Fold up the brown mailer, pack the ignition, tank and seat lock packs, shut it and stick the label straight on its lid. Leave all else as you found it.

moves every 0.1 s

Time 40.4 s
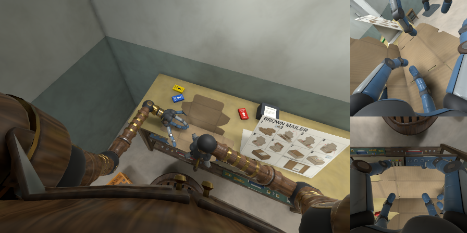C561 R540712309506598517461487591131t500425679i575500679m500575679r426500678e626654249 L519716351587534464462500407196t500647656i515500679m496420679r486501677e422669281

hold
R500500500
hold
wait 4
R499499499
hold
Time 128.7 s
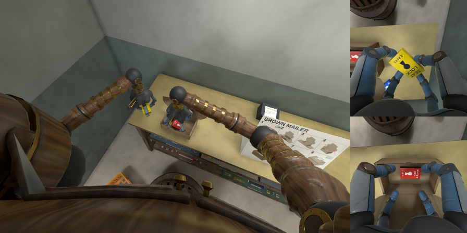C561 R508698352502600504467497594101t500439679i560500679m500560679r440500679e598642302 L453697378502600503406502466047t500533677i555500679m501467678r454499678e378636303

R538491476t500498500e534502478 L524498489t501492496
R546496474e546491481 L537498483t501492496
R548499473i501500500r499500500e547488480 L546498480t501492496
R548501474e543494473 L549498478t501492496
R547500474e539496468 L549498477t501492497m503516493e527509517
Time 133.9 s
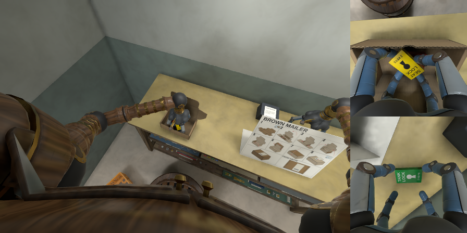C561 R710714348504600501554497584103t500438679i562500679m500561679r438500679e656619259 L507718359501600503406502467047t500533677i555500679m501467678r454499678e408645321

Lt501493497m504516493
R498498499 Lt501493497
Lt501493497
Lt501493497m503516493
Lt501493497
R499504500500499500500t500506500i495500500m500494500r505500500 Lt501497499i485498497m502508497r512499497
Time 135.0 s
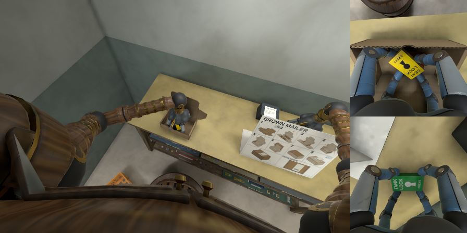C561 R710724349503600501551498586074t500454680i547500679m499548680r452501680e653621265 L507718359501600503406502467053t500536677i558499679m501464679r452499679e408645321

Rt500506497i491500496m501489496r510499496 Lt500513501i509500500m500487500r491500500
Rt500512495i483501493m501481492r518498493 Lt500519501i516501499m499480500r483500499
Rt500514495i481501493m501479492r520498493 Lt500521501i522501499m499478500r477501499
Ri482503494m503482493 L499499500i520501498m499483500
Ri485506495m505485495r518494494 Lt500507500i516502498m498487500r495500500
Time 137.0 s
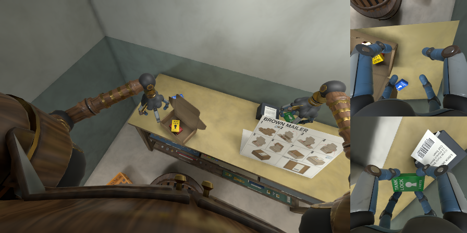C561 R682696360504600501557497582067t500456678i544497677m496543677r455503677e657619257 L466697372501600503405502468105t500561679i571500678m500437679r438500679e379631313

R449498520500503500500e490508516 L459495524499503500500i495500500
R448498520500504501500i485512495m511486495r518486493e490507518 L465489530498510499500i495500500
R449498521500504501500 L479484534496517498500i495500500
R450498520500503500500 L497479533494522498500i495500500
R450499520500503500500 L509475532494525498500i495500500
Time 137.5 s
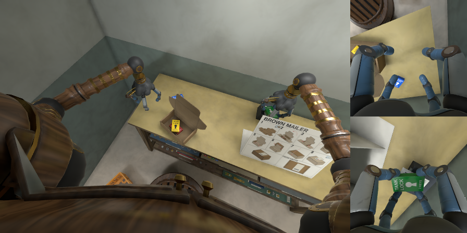C561 R655696371504600501562497578067t500456678i544497677m496543677r455503678e651624265 L456689388504600495400504496105t500562679i564500678m500438679r438500679e374619320

R450499519500503501500e487504524 L514474530495526498500
R450498518i485513494m512486495e488502524 L513477525495522498500
R449498515500499500500e486504523 L510482518496516498500
R447498512500495500500e485505521 L506489510498510499500
R446498508501490501500m513486495e487504518 L502495503
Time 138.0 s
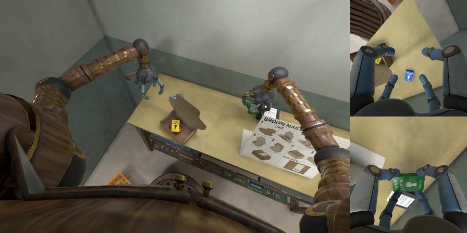C561 R629695379504600500561498579068t500456678i544497677m496543677r455503678e644627275 L461680398504599486404508526105t500562679i562500678m500438679r438500679e382608336

R446498505501487501500e488503517
R446499502500485500500e488502517
R446499498500484500500i484514494m514486495e488502516
R447500494500483501500e489503512
R451500484500482501500e492505505
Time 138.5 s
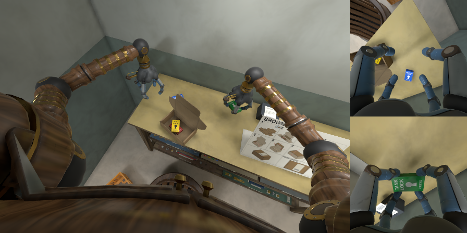C561 R600695379504600502537497593068t500456678i544498677m497543677r455503678e638629282 L461680399504599486404507527105t500562679i562500678m500438679r438500679e383607336

R456500472500482501500e497507495
R464500461500483501500e501509486
R470500455500484500500e503509480
R474500452500485500500e505508478
R475500451499486501500e505507479
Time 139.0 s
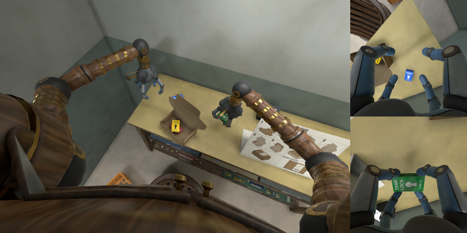C561 R580696359503600504505496600068t500456678i544498677m497543677r455503678e640634272 L461680399504599486404507527105t500562679i562500678m500438679r438500679e383608336

R476501451498486501500e505505480
R476501451498485500500e505503482
R476501451499485500500e505502484
R475501452499486500500e505501487
R478500457499488500500
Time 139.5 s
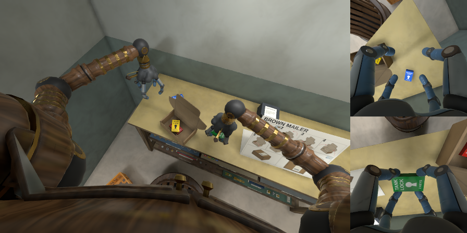C561 R565696331502600504475496597068t500456678i544498677m497543677r455503678e643636262 L461680399504599486404507527105t500562679i562500678m500438679r438500679e383608336

R483500466499490500500
R491500479499494501500
R497500491
R500500498499499500500
hold
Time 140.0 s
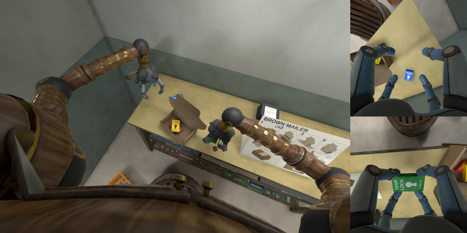C561 R562697323502600504467497594068t500456678i544498677m497543677r455503678e644636259 L461680399504599486404507527105t500562679i562500678m500438679r438500679e383608337

R500499499499500500500
hold
hold
hold
R501500499
R502500499
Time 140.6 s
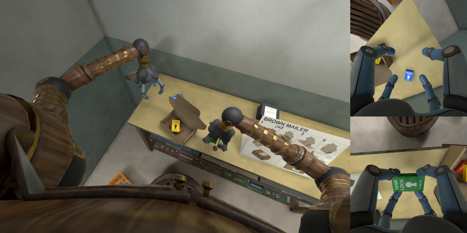C561 R562697323501600503467498595068t500456678i544498677m497543677r455503678e644636259 L461680399504599486404507527105t500562679i562500678m500438679r438500679e383608336

R502500498 L501499498
hold
hold
hold
R505500498 L503502493501499500500t500496500i496500500m500504500r504500500
R509500496 L507504487503497500500t500490500i490500500m500510500r510500500
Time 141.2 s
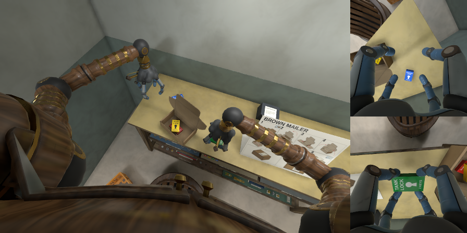C561 R562697323501600503467498595068t500456678i544498677m497543677r455503678e645635258 L461680399504599486404507526104t500561679i562500678m500438679r438500679e383608336

R512499494 L513508479504494500500t500488500i489500500m500512500r512500500
R512499493 L517510472505492500500t500488500i489500500m500512500r512500500
R511499493 L519512468505491500500t500488500i489500500m500512500r512500500e498516487
R509499495 L519513467505490500500t500488500i489500500m500512500r512500500
R505499497 L519514468505490500500t500488500i489500500m500512500r512500500
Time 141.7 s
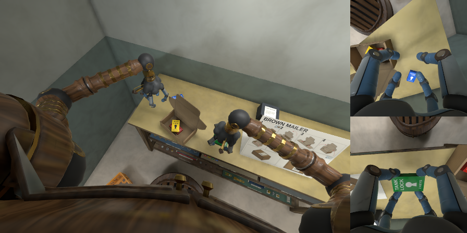C561 R568697321501600503467497595068t500456678i544498677m497543677r455503678e649633253 L471687385505600497401505512065t500541679i544500679m500456679r457500679e381617329

R502500499 L520515470505492500500t500495500i489500500m500511500r511500500
Rt499512495m515485494 L520518473504493501500t500495500i495500500m500505500r505500500
L521521476503495501500i495500500m500505500r504500500
R500499499 L522523480t500497499i497500499m500503499r503500499
L520524485501499500500t500494497i491500496m500510496r510500496
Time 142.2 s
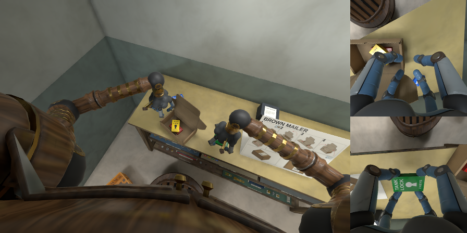C561 R569697321501600503467498595068t500456677i544498677m497543677r455503677e649632253 L482697371504600504400504501046t500532679i534500679m500467679r467500679e386628324

L514523490t500499500i499500500m500501500r501500500
Rt499512496 L508520494t500498500i496500499m500504499r504500499
Rt499512496 L504518497t500496498i493500497m500507497r506500497
Rt499512496 L501518498t500502501i502500501m500497501r497500501
Rt499512496 L499516499
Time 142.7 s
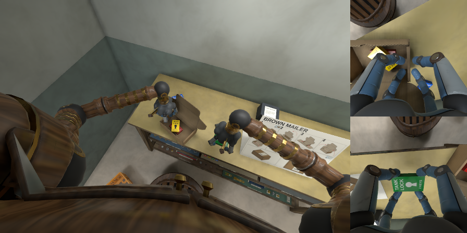C561 R569697320501600503467498595068t500456678i544497677m497543677r455503677e649632253 L487708369503600504400503500033t500527676i526500675m500475676r475500676e390633322

Rt499512496 L499512499
Rt499512496 L499507499
Rt499512496 L500502499
Rt499512496
Rt499512496
Rt499512496 Lt500497500i499500500m500502500r502500500
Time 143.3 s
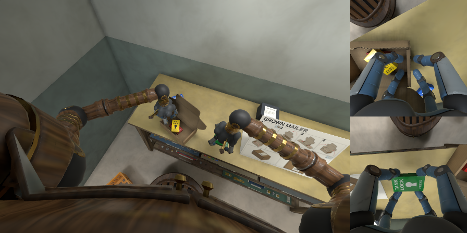C561 R569697320501600503467498595068t500456678i544497677m497543677r455503677e649632253 L487713369504600504400504500045t500532679i532500678m500468678r468500678e390634321

Rt499512496 Lt500495500i496500500m500504500r504500500
Rt499512495 Lt500495500m500504500
Rt499512495 Lt500495500i496500500m500504500r504500500
Rt499512495 Lt500495500i496500500m500504500r504500500
Rt499512495 Lt500495500i496500500m500504500r504500500
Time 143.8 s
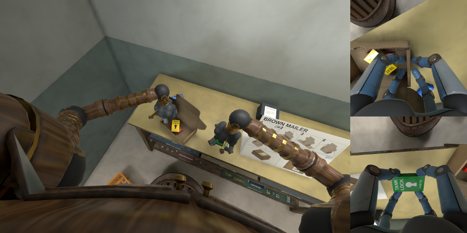C561 R569697320501600503467498595068t500456677i544498677m497543677r455503677e649632253 L487713369504600504400504500032t500524679i528500678m500473679r473500679e390634321

Rt499512496 Lt500495500i496500500m500505500r504500500
Rt499512496 Lt500495500i496500500m500505500r504500500
Rt499512496 Lt500495500i496500500m500505500r504500500
Rt499512495 Lt500499500i496500500m500505500r505500500
Rt499512495 Li496500500m500505500r505500500
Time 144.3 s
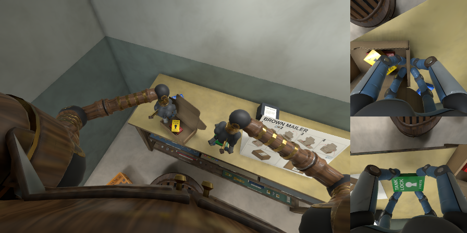C561 R569697320501600503467498595068t500456678i544497677m497543677r455503677e649632253 L487713369504600504400504500020t500518679i522500679m500480679r479500679e390634321

Rt499512496 Li496500500m500503500r505500500
Rt499512496 Li495500500m500500499r500500499
Rt499512496 Lt500494497i493500497m500508496r508500496
Rt499512496 Lt500484491i481500488m500522487r521499487
Rt499512496 Lt500477485i470501478m500533478r532499478
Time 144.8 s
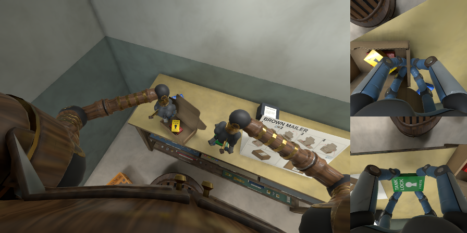C561 R569697320501600503467498595068t500456678i544497677m497543677r455503677e649632253 L487713369504600504400504500016t500518679i518499679m501483678r482501678e390634321

Rt499512495 Lt500477485i469502477m498532477r532498477
Rt499512495 Li472505480m495530478r528496480
Rt499512495 Lt500480487i473506481m494529479r525494482
Rt499512496 Li473507481r525493483
Rt499512496
Rt499512496
Rt499512496 Li473508481m493529479r525492482
Rt499512496
Rt499512496 Li473509481r525491483
Rt499512495 L499499498500497500500
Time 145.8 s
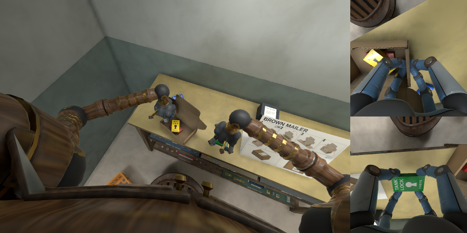C561 R569697320501600503467498595068t500456678i544497677m497543677r455503677e649632253 L487713369504600504400504500009t500514677i515497676m503486676r488503675e390634321

Rt499512495 L498499498500494500500i473511481m492529479r525490483
Rt499512495 L497499497500493499500
Rt499512496 L497499497500493500500t501479486i473511480r525489482e499502498
Rt499512496 L497499497500492500500
Rt499512496 L497499497500492500500t501479486i473512480m491530478r525488482
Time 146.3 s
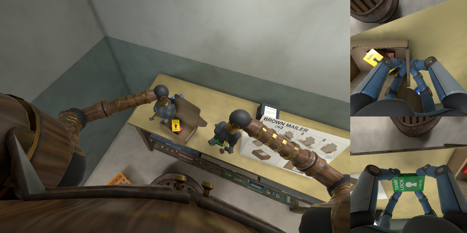C561 R569697320501600503467498595068t500456678i544497677m497543677r455503677e649632253 L486713368503600505401504488009t500514677i515497676m503486677r488503676e390636319

Rt499512496 L497499497500492500500
Rt499512496 L498499497500492500500t501479486i473513480m490530478r525487482
Rt499512496 L498499497500492500500
Rt499512495 L497499497499492500500t501479486i473514480
Rt499512495 L497498497499492500500
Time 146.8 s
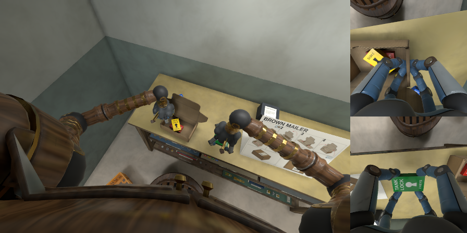C561 R569697320501600503467498595068t500456678i544497677m497543677r455503677e649632253 L484713367503600505404504473009t500514677i515497676m503486676r488503676e390639315

Rt499512496 L497498497500492500500t501479486i473515480m489530478r525486482
Rt499512496 L497499497500493500500t501479486i473516480r525485482
Rt499512496 L497499497500493500500t501479486m488530478
Rt499512496 L498499497500493500500t502479486
Rt499512496 L498499497500494500500t502479486i473517479r525484481
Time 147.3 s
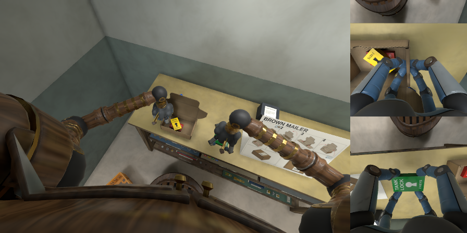C561 R569697321501600503467498595068t500456678i544497677m497543677r455503677e649632253 L483712365502600505409504460009t500514677i515497676m503486677r488503676e390641312

Rt499512495 Lt502479486
Rt499512495 L499499499500499500500t502479486i473518479m487530478r525483481
Rt499512496 Lt502479486
Rt499512496 Lt502479486i473519479r525482481
R498499500t499512496 Lt501484490i477511484m494524484r521490486
R490499505500499500500t499512496 Lt500494497i492504496m496508495r507496496
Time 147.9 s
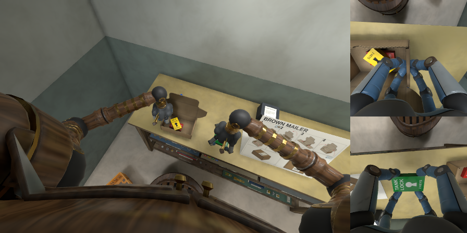C561 R569697321501600503467498595068t500456678i544497677m497543677r455503677e649633253 L483713365502600505410504457009t500515677i515498676m503486677r488503676e390642311

R480498512500497500500t499512496 Lt500501500i501500500m500499500r499500500
R469497520500496500500t499512496 Lt500501500
R460497525501495499500t499512495 Lt500502500i501501500m499499500r498499500
R456498526501494499500t499512495 Lt500502499i502501499m499498499r498499499
R455498525501495500500t499512495 L500497499t500506500i506502500m498493500r492498501
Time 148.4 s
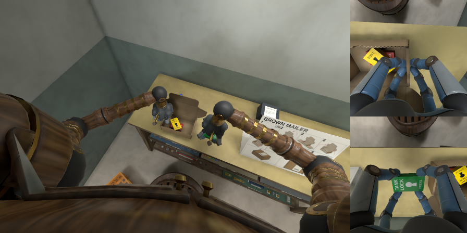C561 R551696332502600503460498592068t500456677i544498677m497543677r455503677e636637272 L483713365502600505410504457015t500518677i518497677m504483677r485504676e390642311

R455497524501497501500t499512496e467505542 L501487498t500514501i515503501m497485501r483497502
R454498522501498501500t499512496e465503540 L499476497t500517501i518503502m497481501r480497502
R455499522t499512496e463503537 L487471499t500512501i512501502m498487502r486498502
R454499521t499512496e462501534 L473471503
R453499521t499512496e461499533 L462474505499500500500i501500501
